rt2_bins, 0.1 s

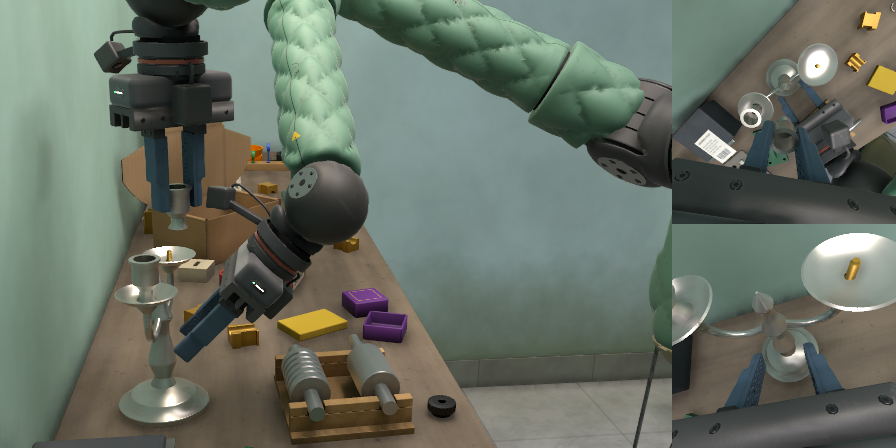R 782 -244 81, 63 -30 -72, -44 -90 -2, 46. L 798 -227 243, 0 0 -100, -98 -20 0, 26. Base. Camera 1060 518 436, -50 -82 -27, -86 51 2

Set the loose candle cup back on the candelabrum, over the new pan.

0 133 125 122 127 127 129 155 125 111 125 129 129 133 204 128 128 128
